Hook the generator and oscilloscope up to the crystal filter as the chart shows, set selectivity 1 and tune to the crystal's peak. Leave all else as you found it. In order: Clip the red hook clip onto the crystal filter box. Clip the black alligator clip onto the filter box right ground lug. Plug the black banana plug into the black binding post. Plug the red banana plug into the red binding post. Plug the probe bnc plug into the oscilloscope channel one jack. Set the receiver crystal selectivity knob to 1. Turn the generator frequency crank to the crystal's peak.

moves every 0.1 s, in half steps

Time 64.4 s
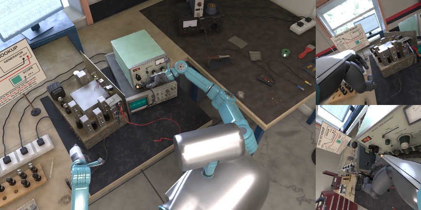C553 R468778484434509426444559558001t518535606i519556608m506545562e567773456 L403779393502591542565530431011t517472606i518435607m506457574e419777290

R467566466472522480500 L528502598505500540500
R464550457466526477500 L528504596505500540500
R464538455464526475500 L528504596505500540500
R464534455464526475500 L528506596505498540500
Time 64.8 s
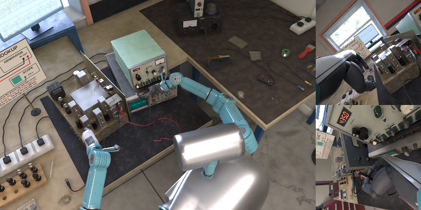C553 R460789476423505436464579550001t518535606i519556608m506545562e568777455 L407779414476586545554550432011t517472606i518435607m506457574e422782310

R464534455464526475500t500508497i502490493 L528506596503498540500
R464532455464526475500 L528508596503500540500
R463528461466526475500 L526508596505500540500e534504578
R456516481474518482500 L526508596505500538500
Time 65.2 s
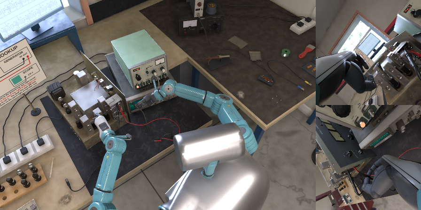C553 R452796467413505451488594531001t517535606i519556608m506545562e564777454 L412780434452575547537565434011t517472606i518435607m506457574e429785328

R454504504485510489500 L523508592503500538500
R463498515 L520508577503500532500
R477496514 L514508555502502522500
R491496507 L506504528501502512500
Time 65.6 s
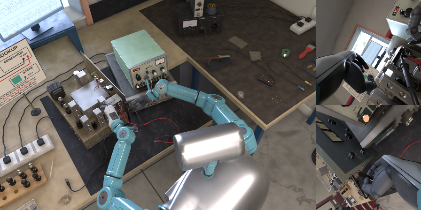C553 R444797469411506454494597525001t517534606i519556608m506545562e554775453 L416781451437561548522573435011t517472606i518435607m506457574e437784341

L501502508
hold
hold
hold
